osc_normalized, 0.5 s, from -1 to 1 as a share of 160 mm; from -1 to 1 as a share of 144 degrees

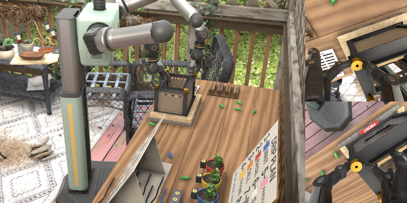R 355 -87 199, 12 10 -99, 66 73 15, 19, tips 0 -19 144, 23 77 145, 0 18 147, -23 77 145. L 567 89 197, -12 -9 -99, -59 -80 14, 18, tips 0 20 145, 23 -85 143, 0 -16 144, -23 -87 142. Base. Camera 383 -1986 1113, -2 88 -47, 100 3 2

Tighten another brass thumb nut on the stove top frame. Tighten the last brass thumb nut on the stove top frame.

[-0.002, 0.003, 0.015, -0.014, -0.011, 0.117, 0.64, 0.000, -0.055, 0.017, 0.000, 0.000, 0.000, 0.000, 0.067, 0.022, 0.000, 0.000, 0.000, -0.003, -0.001, 0.018, 0.013, 0.012, 0.117, 0.67, 0.000, 0.127, 0.044, 0.000, 0.031, 0.019, 0.000, -0.161, 0.070, 0.000, 0.003, 0.009, 0.000, 0.000, 0.000]
